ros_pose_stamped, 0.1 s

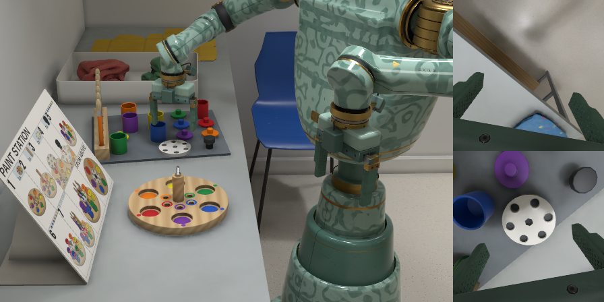R 355 -372 92, 1 1 -100, -61 79 0, 107. L 409 370 272, 1 0 -100, 0 100 0, 110. Base. Camera 1137 1108 843, -49 -75 -45, -84 54 1
right_pose: {position: {x: 0.3550, y: -0.3720, z: 0.0920}, orientation: {x: -0.322, y: 0.947, z: 0.003, w: 0.005}}
right_gripper: {position: 0.1067}
left_pose: {position: {x: 0.4093, y: 0.3696, z: 0.2720}, orientation: {x: 0.000, y: 1.000, z: -0.002, w: 0.005}}
left_gripper: {position: 0.1100}
base: {forward: 0.0000, left: 0.0000, turn_left: 0.000}

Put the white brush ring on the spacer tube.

right_pose: {position: {x: 0.3543, y: -0.3723, z: 0.0556}, orientation: {x: -0.321, y: 0.947, z: 0.001, w: 0.006}}
left_pose: {position: {x: 0.4096, y: 0.3698, z: 0.2719}, orientation: {x: 0.000, y: 1.000, z: -0.001, w: 0.004}}
base: {forward: 0.0001, left: -0.0001, turn_left: 0.000}
